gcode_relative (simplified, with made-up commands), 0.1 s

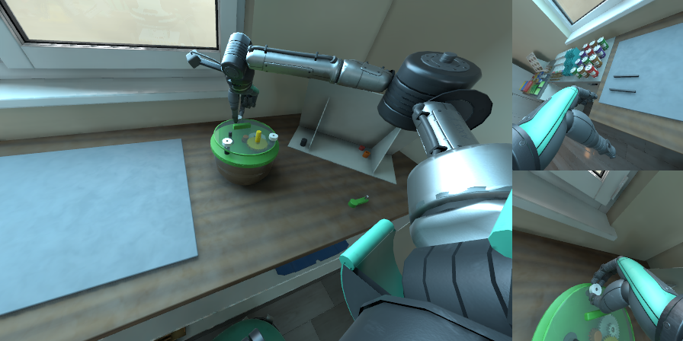R 621 -329 155, 4 -1 -100, 72 -69 3, 16, tips 15 31 124, 24 61 124, 6 63 125, -10 43 56, -22 41 51. L 389 429 212, 0 0 -100, -86 -51 0, 96, tips 15 12 123, 21 -106 124, 4 -106 125, -13 -107 122, -28 -104 102. Base. Head -35 35. Camera 160 -50 449, 54 -47 -70, -56 -82 12

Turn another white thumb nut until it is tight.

T1 G91 G1 X0.1 Y-0.9 Z-0.1 A-0.2 B0.1 C-11.8 S1.7
